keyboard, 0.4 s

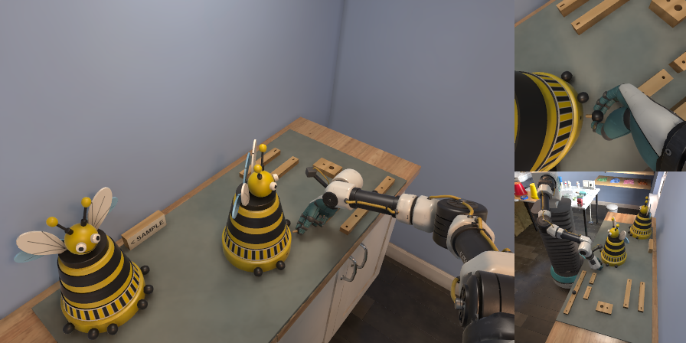R 131 890 806, -54 72 -43, 6 55 84, 19, tips 15 30 124, 24 64 126, 6 64 125, -10 43 56, -22 41 51. Base. Camera 928, -1 63 77, 100 1 0

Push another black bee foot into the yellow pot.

> a5 s4 q2 j1 x15
